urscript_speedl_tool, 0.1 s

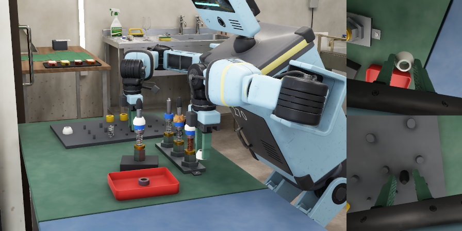R -142 496 1737, 1 100 0, 34 0 -94, 32. L 83 436 1271, -1 100 0, 34 0 -94, 34. Base. Camera 531, 0 25 97, 100 -1 0

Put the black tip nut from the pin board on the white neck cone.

speedl(in_tool([0.001, -0.002, 0.024, 0.00, 0.00, 0.00]), a=5) # right
rq_move(181) # right
speedl(in_tool([-0.001, -0.080, -0.227, 0.00, 0.00, 0.00]), a=5) # left
rq_move(254) # left
set_base([0.000, 0.000, 0.00])
